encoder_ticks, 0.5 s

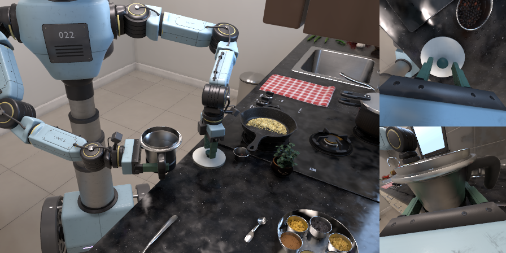R joints 44 -6 -69 55 -33 25 -109, 463 260 959, 17 98 0, 98 -17 -1, 91. L joints 62 75 -81 102 79 -74 120, 383 431 897, -1 0 -100, 100 2 -1, 46. Torso joints 345. Camera 1191 133 1539, -81 22 -54, 24 97 4
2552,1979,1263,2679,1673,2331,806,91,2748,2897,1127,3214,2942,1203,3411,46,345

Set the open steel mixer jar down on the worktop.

2552,1980,1263,2680,1673,2331,805,81,2835,2942,1217,3333,2988,1080,3468,47,346
